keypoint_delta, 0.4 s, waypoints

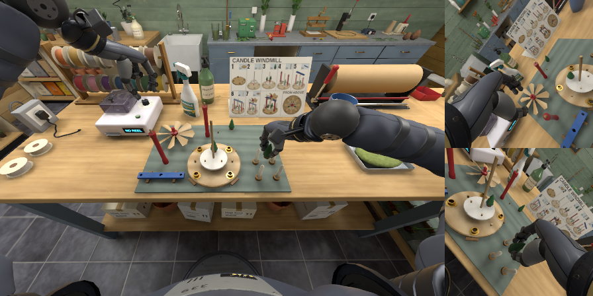R 149 364 312, -2 100 0, -35 -1 94, 18, tips 15 29 125, 24 60 126, 7 63 126, -10 41 61, -22 40 55. L -226 213 410, 0 100 0, -46 0 -89, 38, tips 15 -20 125, 24 -73 125, 6 -73 125, -10 -40 66, -21 -39 60. Base. Head -3 49. Camera 524, 0 75 66, 100 0 0

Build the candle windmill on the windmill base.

R390521519483500517510499493t501507499i499496499m500498500r500500500l500500500 L499501501498499495502499503t500500500i500501500m500500500r500500500l500500500 B500500500 E499500
